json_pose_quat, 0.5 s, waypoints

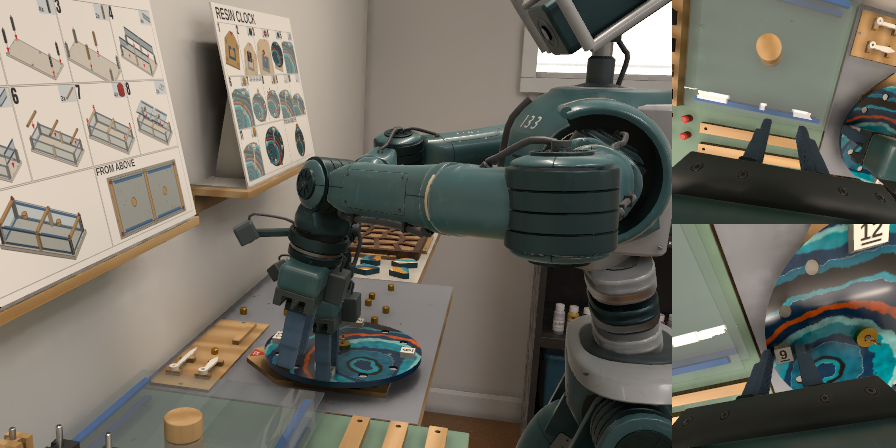R 383 181 48, 0 1 -100, -1 -100 -1, 32. L 384 347 141, 20 -1 -98, -1 -100 0, 35. Base. Camera 149 1116 482, 23 -95 -22, -97 -24 2
{"right": {"position": [0.383, 0.181, 0.048], "rotation": [0.003, -1.000, 0.004, 0.000], "gripper": 0.032}, "left": {"position": [0.384, 0.347, 0.141], "rotation": [0.003, 0.995, -0.006, 0.102], "gripper": 0.035}, "base": [0.000, 0.000, 0.000]}

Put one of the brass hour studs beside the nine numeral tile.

{"right": {"position": [0.383, 0.176, 0.067], "rotation": [0.003, -0.999, -0.041, -0.012]}}
